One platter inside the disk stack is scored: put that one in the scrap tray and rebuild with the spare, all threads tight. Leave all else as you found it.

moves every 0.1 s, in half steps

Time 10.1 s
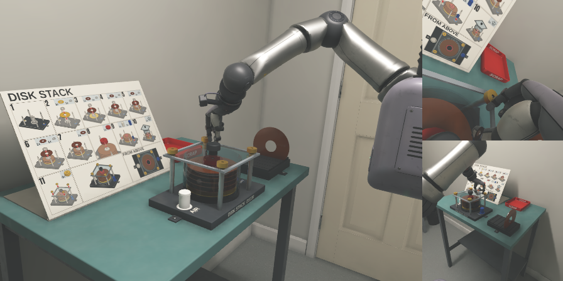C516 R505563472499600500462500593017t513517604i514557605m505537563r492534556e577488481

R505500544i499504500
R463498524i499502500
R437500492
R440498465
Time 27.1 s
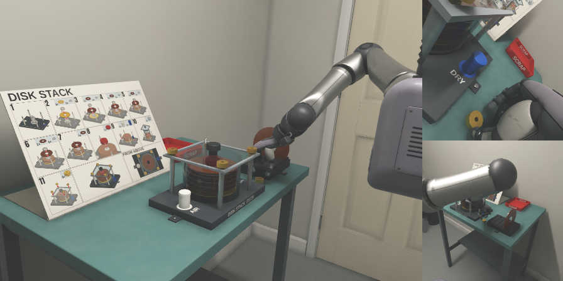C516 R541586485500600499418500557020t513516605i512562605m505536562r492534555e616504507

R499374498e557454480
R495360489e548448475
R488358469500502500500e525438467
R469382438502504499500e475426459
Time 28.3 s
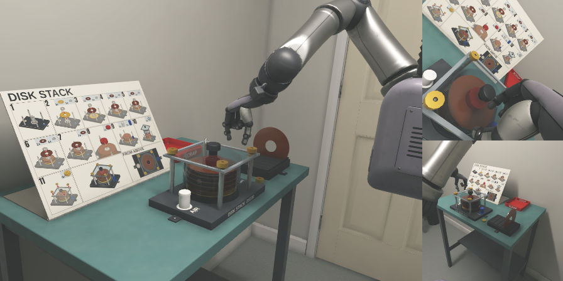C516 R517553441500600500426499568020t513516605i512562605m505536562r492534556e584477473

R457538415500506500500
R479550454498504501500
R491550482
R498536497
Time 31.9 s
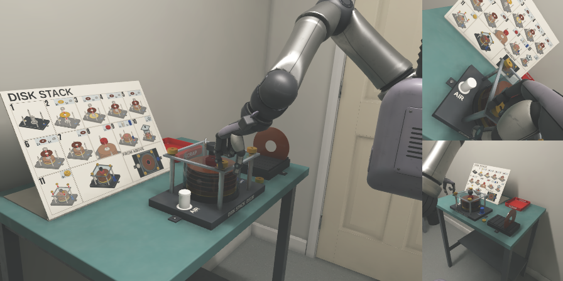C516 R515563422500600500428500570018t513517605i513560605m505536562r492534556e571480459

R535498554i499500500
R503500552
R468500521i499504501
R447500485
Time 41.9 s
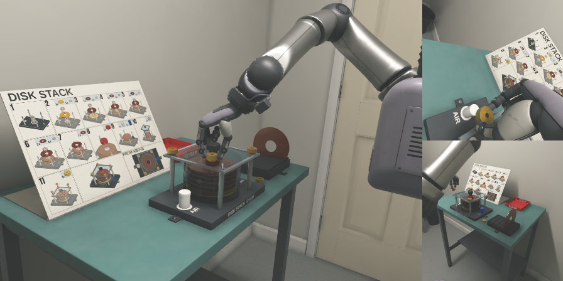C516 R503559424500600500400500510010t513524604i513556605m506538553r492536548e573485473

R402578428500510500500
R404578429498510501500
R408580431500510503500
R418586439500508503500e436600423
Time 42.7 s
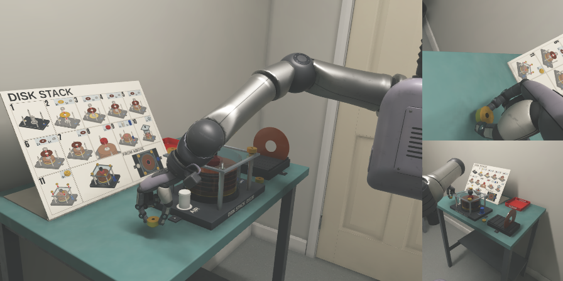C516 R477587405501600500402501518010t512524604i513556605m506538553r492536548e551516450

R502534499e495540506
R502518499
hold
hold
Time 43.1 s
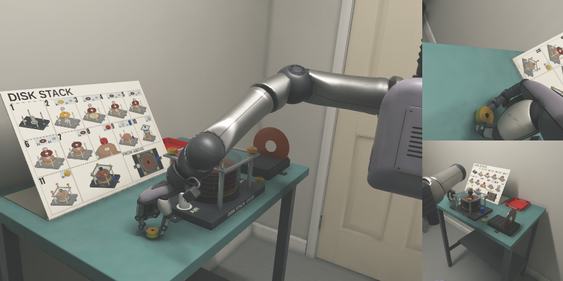C516 R477594405500600500402500519010t512524604i513556605m506538553r492536548e550521451

hold
Rt502510497i502490497r500501499
Rt501503499i501496499r500500499
Rt500499500i500501500r500499500
Rt500498500i500502500r500499501
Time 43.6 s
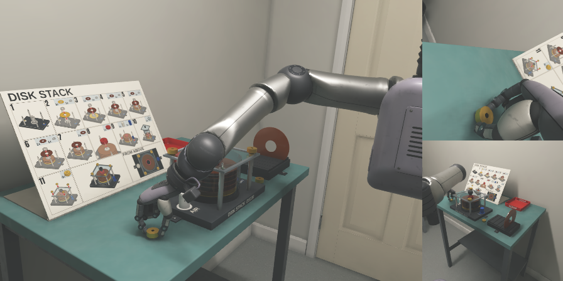C516 R477594405500600500402500519012t513523604i513557605m506538553r492536547e550521451

Rt500497500i500503500r500500501
Rt500496500i500504500
Rt500495500i499504500m500499504r500499503
Rm500500505r500499505
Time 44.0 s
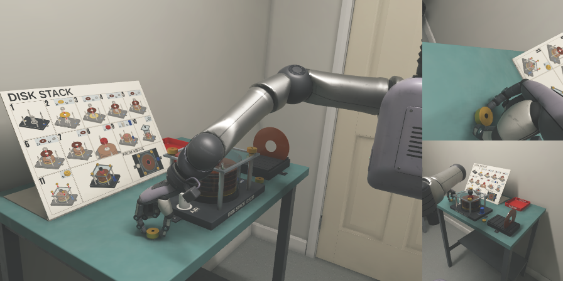C516 R477594405500600500402500519017t512519604i513561605m506537554r492535548e550521451

Rm500500506r500498505
Rm500500505r500499505
R502496499t500499500m500499504r500500503
R502484499
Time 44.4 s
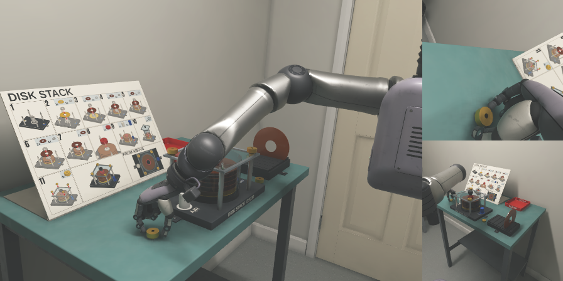C516 R477594405500600500402500519020t512517604i512562605m506537561r492533554e550521451

R502466499m500500502
R501440502
R501416502
R505388504500502500500
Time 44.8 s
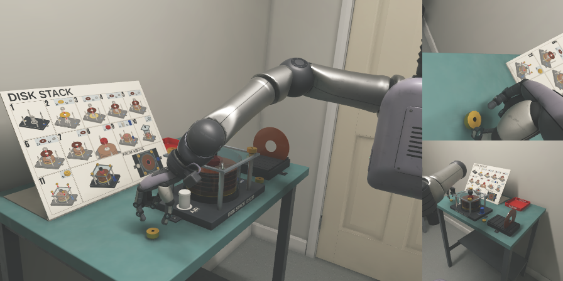C516 R477585405499600500402500519020t512516604i512562605m506536562r492534555e551516452

R514372509500504500500
R536376533500516500500
R563396558500528500500
R586428583500540500500
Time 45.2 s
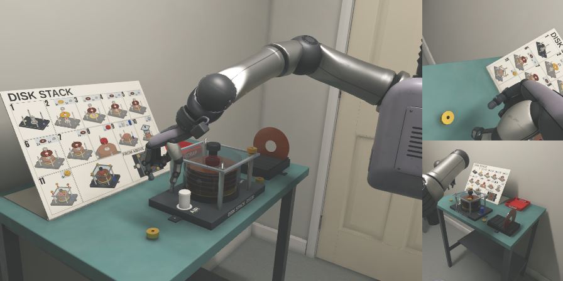C516 R482564410499600500404499527020t512516604i512562605m506537562r492534555e556503459

R599454598499546498500
R604468605499550498500
R606474608500550497500
R608474607502552499500e573464573
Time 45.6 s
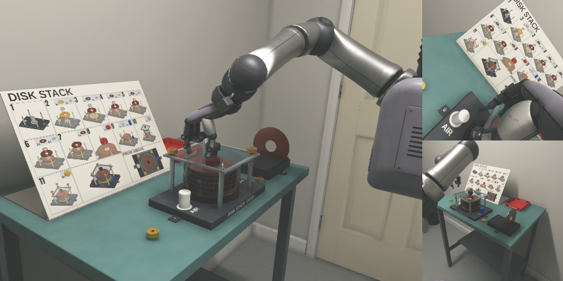C516 R499556428499600499415500553020t512516604i512562605m506537562r492534555e567492472

R608476607502552499500
R607476605502552499500
R605478606500550497500
R602488602500548497500
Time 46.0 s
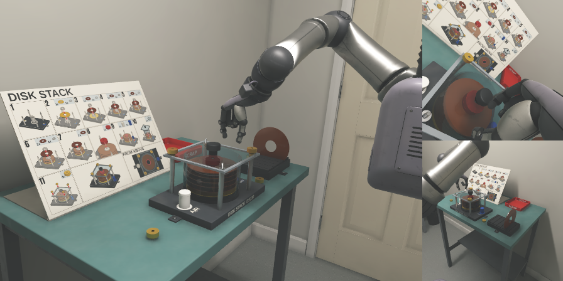C516 R518552447499600500435499576020t512516604i512562605m506537562r492534555e582487484

R593506593499544498500
R566538563500532497500
R532562531
R509566508502506499500
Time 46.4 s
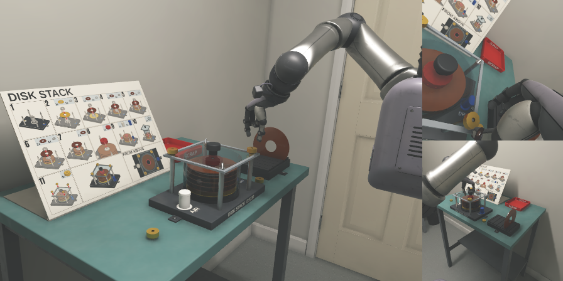C516 R531556460500600500453500588020t512516604i512562605m506537562r492534555e591488492

R499552498
R499530498
hold
hold
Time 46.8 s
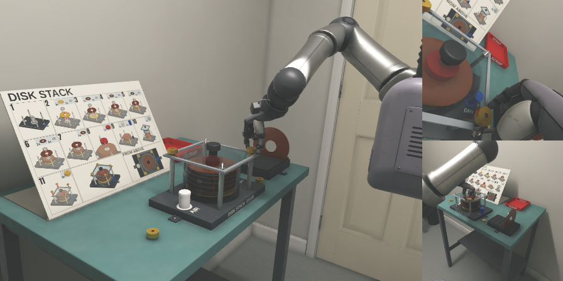C516 R531563460499600500453500588020t512516604i512562605m506537562r492534555e588490492

hold
hold
hold
R499498496
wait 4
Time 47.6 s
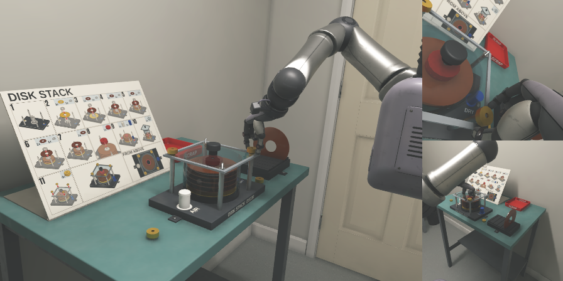C516 R531563460499600500453500588020t512516604i512562605m506537562r492534555e588490492

R488500469t500503500i500498500
R481500444t501507499i501493499m500500499r500500499
R498500440t500502500i500498500m499500500r500500501
R528500457t500506499i501491499m500500499r500500499
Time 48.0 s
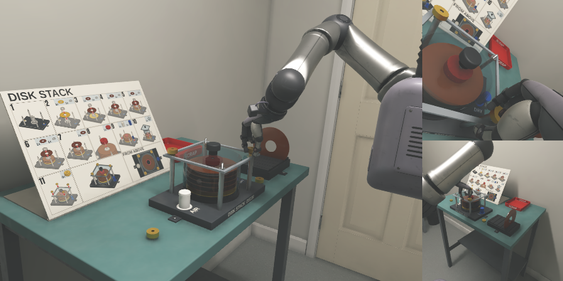C516 R529564452500600500453500588015t513520604i513560605m505537562r492534555e583489487

R555498494t500497501i500501501m500500501r500500501e525498517
R562498527
R538498544i499505501
R500500544t500498500i499506500
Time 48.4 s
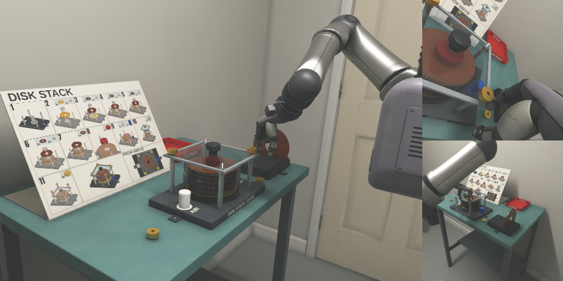C516 R538563455499600500453499588016t513519605i513559606m505536563r492534555e589489491

R461500518
R439500488i500501500
R447498462i500499500
R468498446
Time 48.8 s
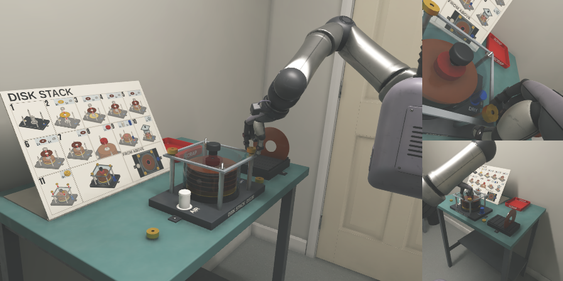C516 R529563455499600500454500589022t513518605i512568606m505537563r492534556e585490489

R514500458i502491500
R551498485500500500500i501493499
R561498522i500498500
R547500545i499501500
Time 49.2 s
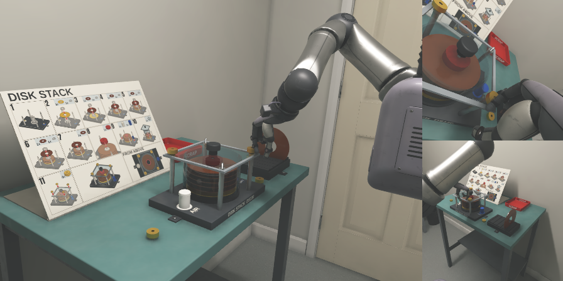C516 R536563453499600500453500588016t513518605i514556605m505537563r492534556e586488489

R507500544i498505501
R468500528i499506501
R442500493i500502500
R441500464e447508472
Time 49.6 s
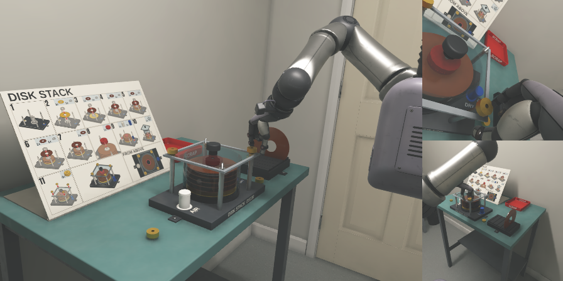C516 R532563458500600500454500589021t513518605i511566606m505537563r492534556e588489491

R468498449
R506500454i502492499
R545498484i501494499
R563498516i500498500
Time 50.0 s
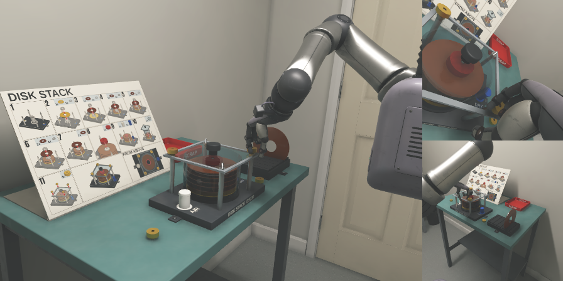C516 R533563451499600500453500588017t513518604i514558605m505537563r492534556e583489488

R548498539
R520500547i498505501
R475500531i498506501
R447500502i499502500
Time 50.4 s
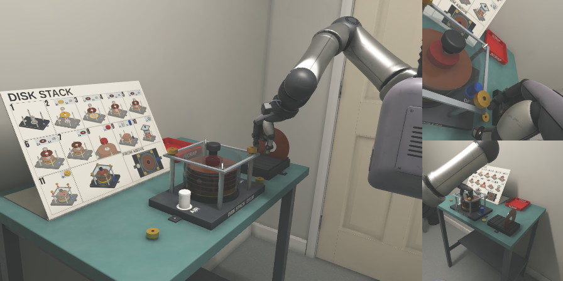C516 R535563458500600500453500588018t513518605i512561605m505537563r492534556e590489492

R443500470i500501500
R458498449
R497500452i502493500
R537498473i502491499
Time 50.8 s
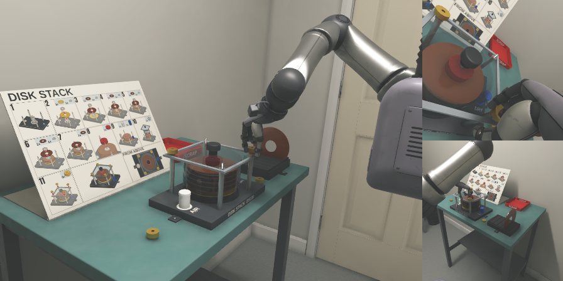C516 R530563452500600500453500588019t513518604i513562606m505537563r492534556e582489487

R560498508i500497500
R558498535
R526500546
R487500539i498506501
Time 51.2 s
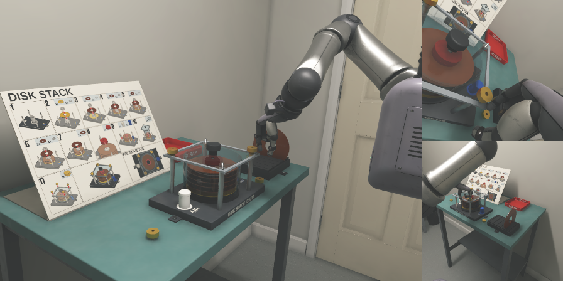C516 R538563457499600500453500588018t513518605i513559605m505537563r492534556e589488491

R450500507i500503500e478512497
R438500476i500501500
R456498453
R487500448i502493499
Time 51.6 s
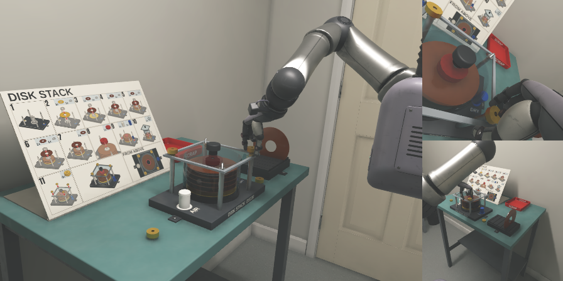C516 R529563454500600500454500589021t513518605i512566606m505537563r492534556e584490489

R532498469i502492499
R560498501i501495499
R557498530i500499500
R535500548
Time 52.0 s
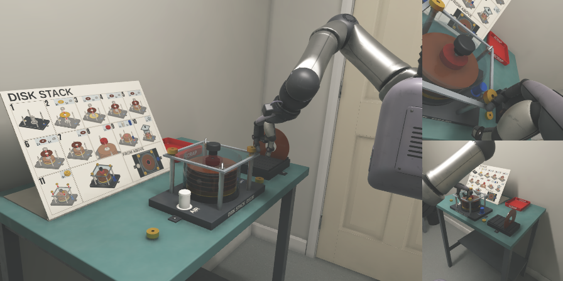C516 R537563454499600500453500588016t513518605i514556604m505537563r492534556e587489490

R487502547i498506501
R450500534
R449500515
hold
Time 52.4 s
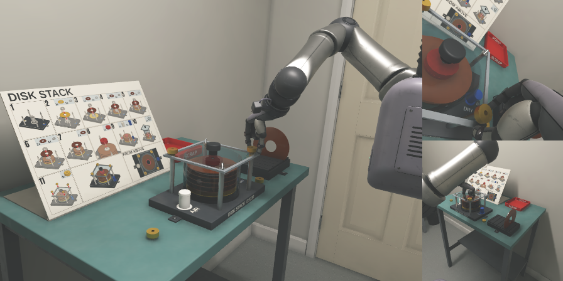C516 R531563460500600500453500588018t513518605i512561605m505537563r492534556e589490492

hold
hold
hold
hold
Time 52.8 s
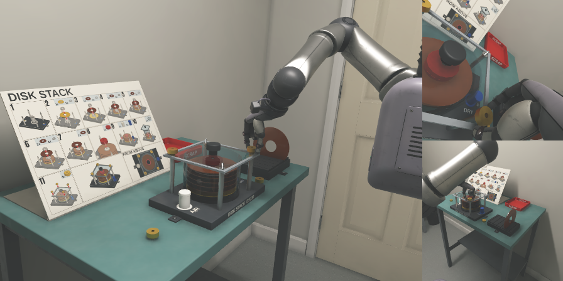C516 R531563460500600500453500588018t513518605i512561605m505537563r492534556e588490492

R488500469
R481498444
R498498440
R528498457i501497500
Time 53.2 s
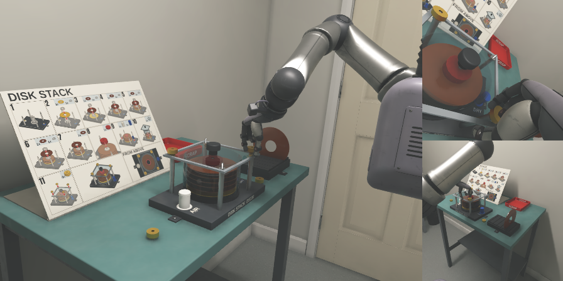C516 R529563452500600500453500588019t513518605i512563605m505537563r492534556e583489487

R555498494i501497500e525498517
R562498527i500498500
R540500545
R504502546i498505501
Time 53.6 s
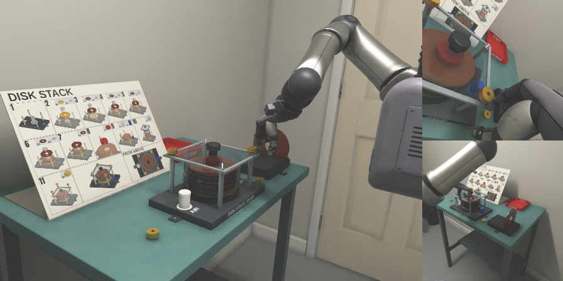C516 R538563455499600500453500588017t513518605i513558605m505537563r492534556e589489491

R461500518
R439500488
R449498461
R471500447i502495499
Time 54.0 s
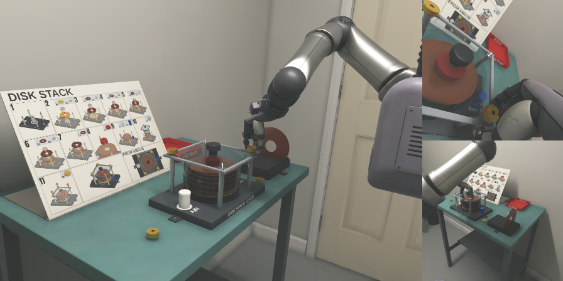C516 R529563455500600500454500589022t513518605i511568606m505537563r492534556e585490490

R516500461i502491499
R551498488i501492499
R558496522i500498500
R546500543i499502500
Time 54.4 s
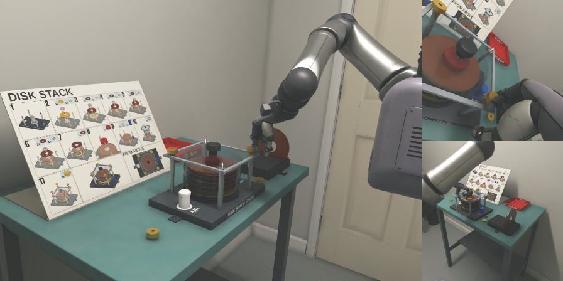C516 R535563452499600500453500588016t513518604i514556605m505537563r492534556e586488489

R509502543i498506501
R470502527i498507501
R445500493i499502500
R442498465
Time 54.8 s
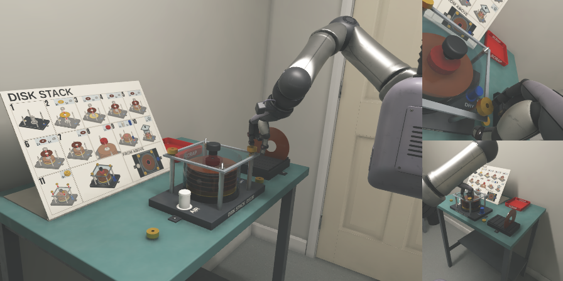C516 R532563458500600500454500589021t513518605i511567606m505537563r492534556e588489491

R469498451i502497500e456502470
R506498454i502492500
R544498482i502492499
R562498514i501495499
